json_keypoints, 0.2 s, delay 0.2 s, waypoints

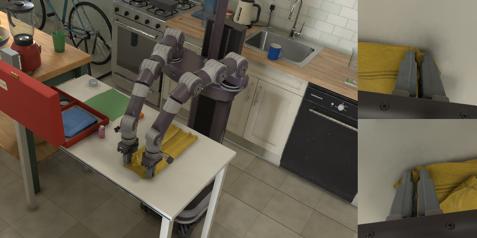R 570 -20 816, -1 0 -100, -100 0 1, 9. L 569 121 817, 0 0 -100, 100 0 0, 10. Base. Camera 1601 858 2048, -70 -42 -58, -59 80 12
{"right": {"points": [571.0, -20.5, 936.2, 584.7, -20.4, 816.1, 555.3, -20.4, 816.3]}, "left": {"points": [568.1, 120.6, 936.8, 583.6, 121.0, 816.8, 553.6, 121.0, 816.7]}, "base": [0.0, 0.0, 0.000]}

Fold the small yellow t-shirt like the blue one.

{"right": {"points": [565.6, -20.6, 932.3, 578.5, -21.4, 812.3, 552.0, -21.2, 812.4]}, "left": {"points": [561.9, 122.2, 933.6, 576.5, 121.7, 813.8, 550.4, 121.7, 813.4]}, "base": [0.1, -0.1, 0.000]}
